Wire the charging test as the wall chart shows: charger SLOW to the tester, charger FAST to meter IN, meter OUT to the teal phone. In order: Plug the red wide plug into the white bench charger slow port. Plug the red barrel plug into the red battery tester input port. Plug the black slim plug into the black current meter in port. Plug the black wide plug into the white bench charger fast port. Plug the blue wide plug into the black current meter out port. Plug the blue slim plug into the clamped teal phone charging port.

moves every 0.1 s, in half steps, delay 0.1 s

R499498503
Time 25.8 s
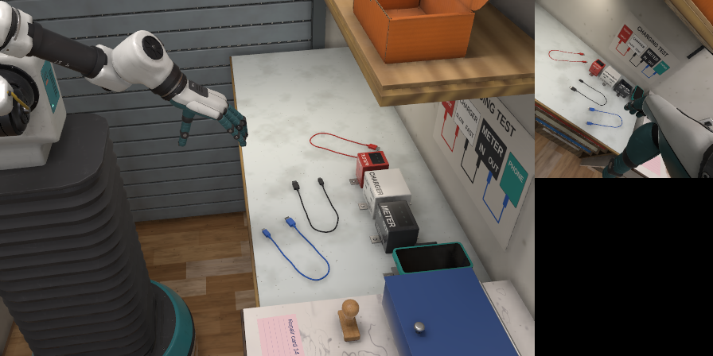C541 R468654460500600499599500513096t515488623i521606624m504606625r487607622l472604602e379569422

Rm500498500
Ri498500500m500481499r500489501l500498501
Ri496500500m500456485r500458494l502476507
Ri495500500m502445462r502437467l506446496
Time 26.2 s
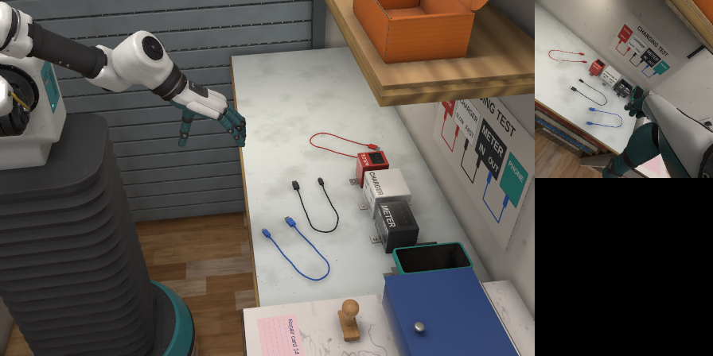C541 R468654460500600500599500513096t515488623i520606624m504594625r487599622l472602603e379569422

Rm502459456r503450448l507439468
Ri498500500m502483469l505462455
Rl501489465
Rm500499494l500500486
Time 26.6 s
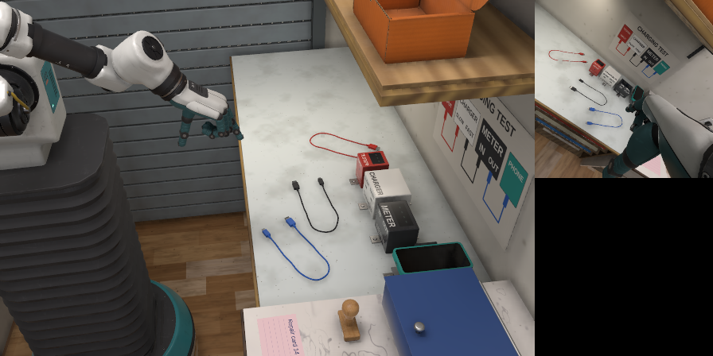C541 R468654460500600500599500513071t515488623i516605624m506544579r490540572l479537570e379569422

Rm500500496r500500495l501500495
R499490503l501501497
R499476503r500501497l500501497e499484496
R499458503l500501499e498466494
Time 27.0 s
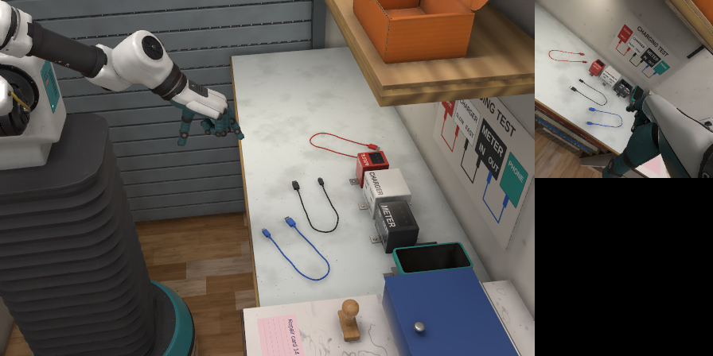C541 R468653460500600500599500513072t515488623i515605624m506544575r490540567l479539561e379569423

R499442503e499448498
R499438503e496442506
R499442504e498446505
R499446504e499452498
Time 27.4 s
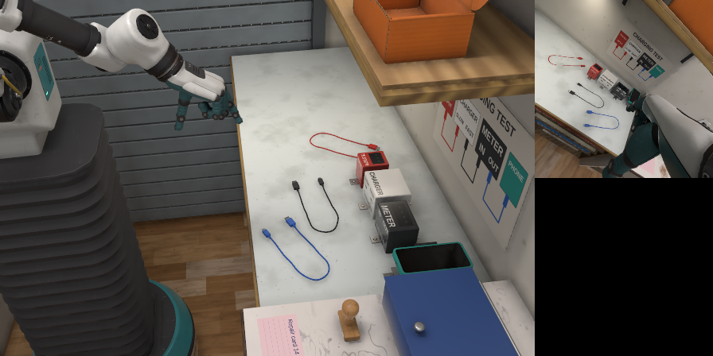C541 R468643460500600500599500513072t515488623i515605624m506544575r490541566l479539560e378559425

R501452502e503456490
R501452502e502458489
R501460502e508466480
R499474504e508480476
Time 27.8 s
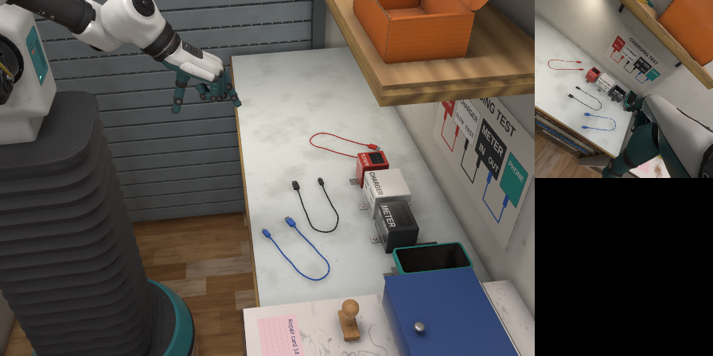C541 R468633460500600500599500513072t515488623i515605624m506544575r490541566l479539560e378549425

hold
hold
hold
hold
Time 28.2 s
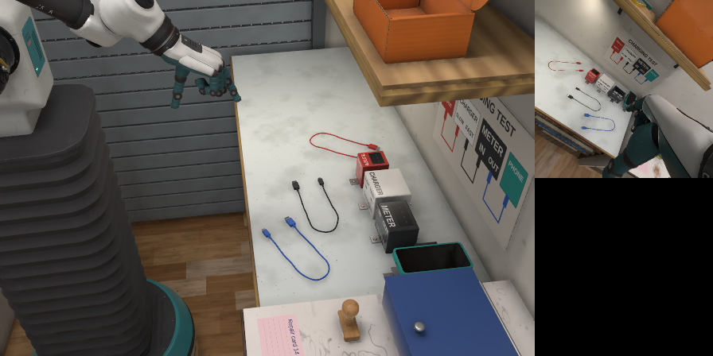C541 R468632460500600500599500513072t515488623i515606624m506544575r490541566l479539560e379546423

hold
hold
R502494499500502500500
R508492493502506499500
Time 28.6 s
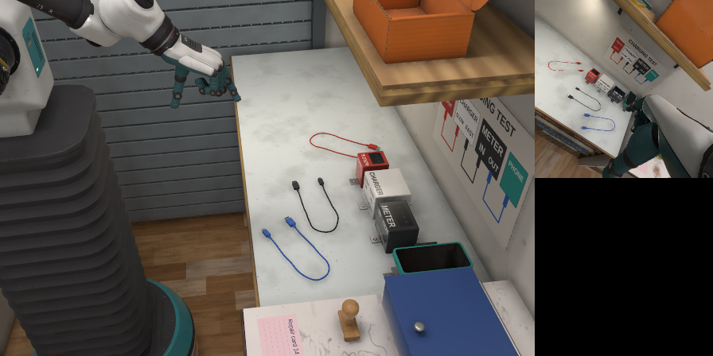C541 R468632460500600500599500513072t515488623i515606624m506544575r490541566l479539560e379546423

R516490484506514498500
R522486473509522497500
R528482460514530497500
R534482447518536496500
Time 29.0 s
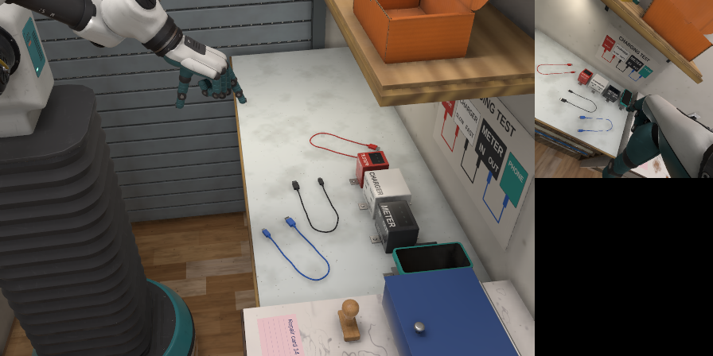C541 R471630456501600504600499502072t515488623i515606624m506544575r490541566l479539560e379548420

R539482435522544496500
R540486422525550498500
R540492409527558499500
R537500396530564500500
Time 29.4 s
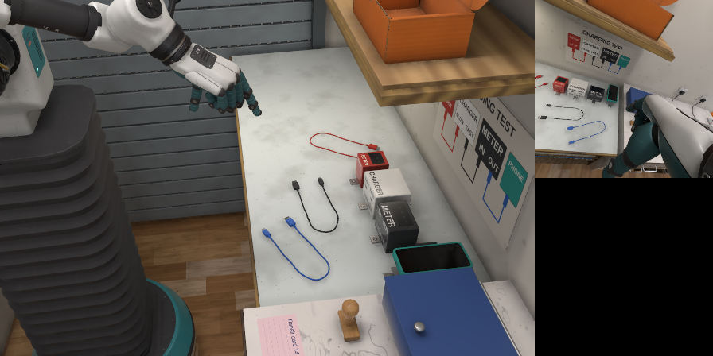C541 R479627443506598519596499472072t515488623i515606624m506544575r490541566l479539560e379556410

R529512386533570503500
R522524377536574504500
R514540372537576508500
R503556370538578510500
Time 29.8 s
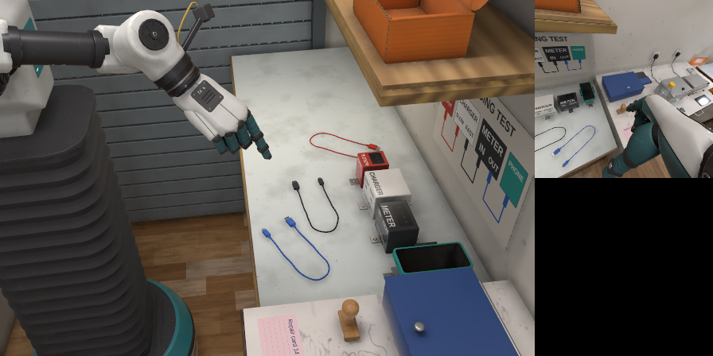C541 R485630420518592535573512433072t515488623i515606624m506544575r490541566l479539560e379571398

R491572374537578514500
R479586380536580517500
R468598391535576521500
R458606405534574524500
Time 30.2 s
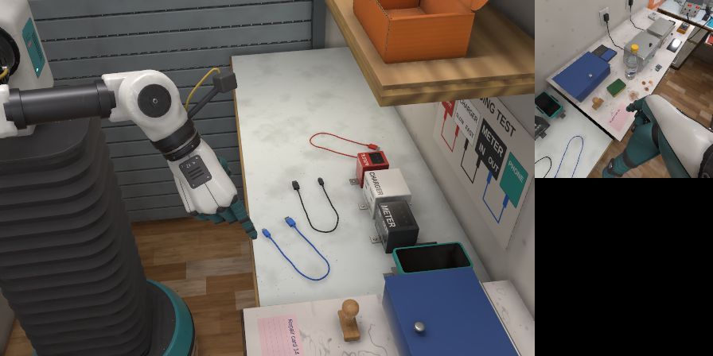C541 R484645396531584546529537412072t515488623i515606624m506544575r490541566l479539560e379591389

R450612418530570525500
R444612433526566527500
R441610449525560527500e494588494
R440602462522552526500e497576497
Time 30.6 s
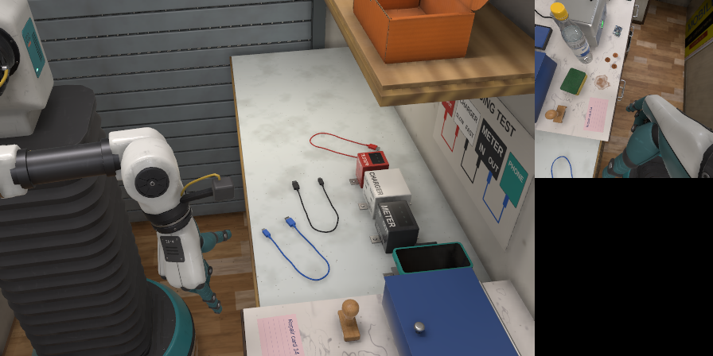C541 R475666380539579547482556420072t515488623i515606624m506544575r490541567l479539560e378610386

R443592476519544525500e497570503
R447574483516538522500e498556501
R455564493511530519500
R465544497507520514500
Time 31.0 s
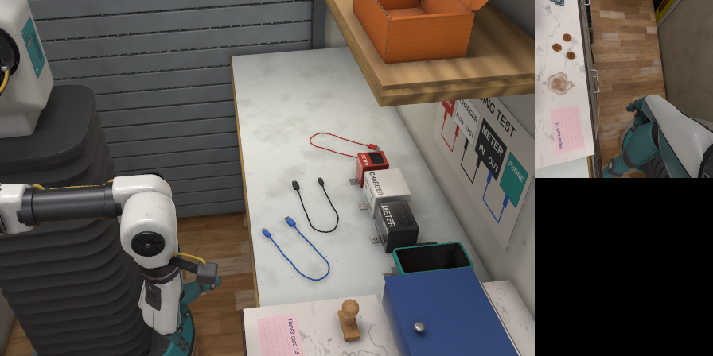C541 R465684375540579546451561437072t515488623i515606624m506544575r490541567l479539560e378623386

R477524500505512509500
R487510500
R494500502501502502500
R497496503
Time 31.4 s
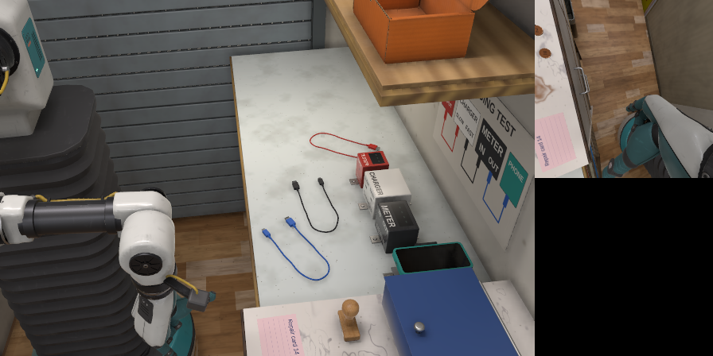C541 R462689374539580545443560443072t515488623i515606624m506544575r490541567l479539560e377627386

hold
hold
hold
R500498517490486501500t500502501i500498501
R502498531480468503500t500512501i500489501
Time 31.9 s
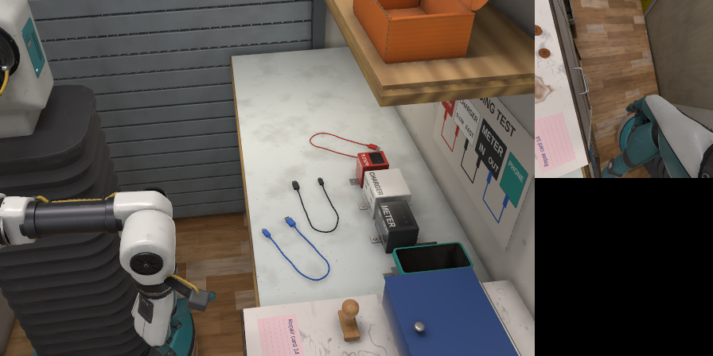C541 R462689374539580545443559443072t515488623i515605624m506544575r490541567l479539560e377628386

R506500553467448503500i500488501
R508500565459434504500t500513501i500488498
R507500578451424500500i500488488
R507498585446418498500t500503498i500486483
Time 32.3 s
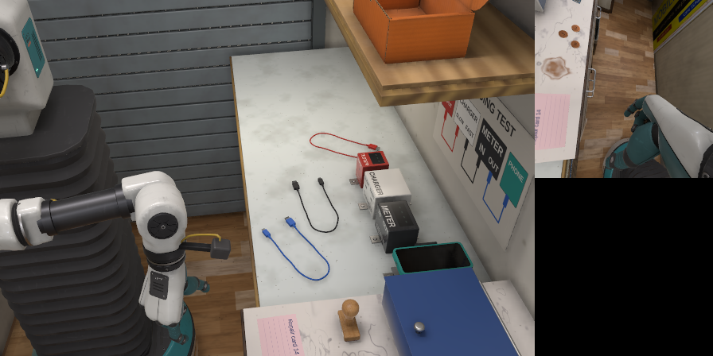C541 R462690383521591537468542415049t515502625i515590624m506544575r490541566l479539560e378638389

R502498584447420495500t500506493i501489486
R499496581451426494500t500510485i501490493
R498496566460440495500t500510484i501490499
R497498550471456495500t501510488i501495500
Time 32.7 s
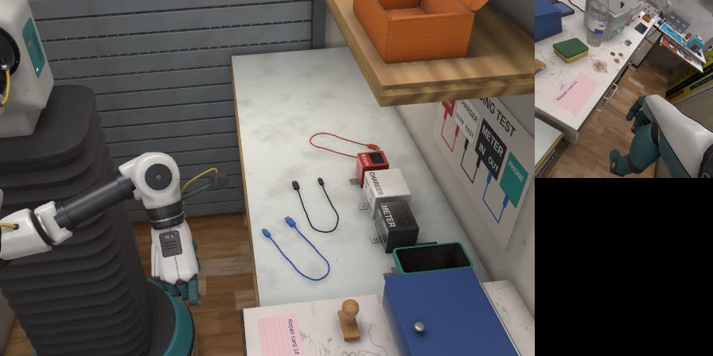C541 R462690398511599512518510402031t516512615i516574608m506544575r490541566l479539560e375658397

R499498528484476497500t501510495i500496500
R500500511493490498500t501507499i500499500
Rt500502499i501493498m500500499r500500498l500500499
Rt500499500i500499500m501500500r500500499
